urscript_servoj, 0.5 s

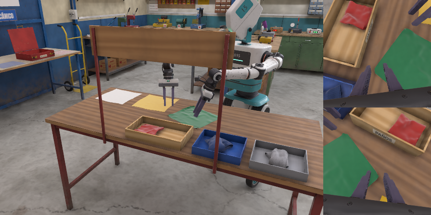R joints 87 10 -80 29 92 -73 -27, 709 -123 890, 23 28 -93, 70 -71 -4, 39. L joints 87 10 -77 33 88 -74 -24, 706 108 901, 24 -28 -93, -71 -70 3, 38. Torso joints 315. Base. Camera 1784 999 1523, -62 -68 -39, -74 67 0
servoj([1.5136, 0.1710, -1.3997, 0.5105, 1.5996, -1.2808, -0.4665]) # right
rq_move(177) # right
servoj([1.5122, 0.1716, -1.3460, 0.5675, 1.5397, -1.2989, -0.4200]) # left
rq_move(179) # left
set_torso([0.315])
set_base([0.000, 0.000, 0.0000])

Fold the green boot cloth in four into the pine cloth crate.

servoj([1.5049, 0.1613, -1.3985, 0.4984, 1.5955, -1.2712, -0.4705]) # right
servoj([1.4973, 0.1751, -1.3445, 0.5706, 1.5345, -1.2871, -0.4231]) # left
set_base([0.000, 0.000, 0.0006])
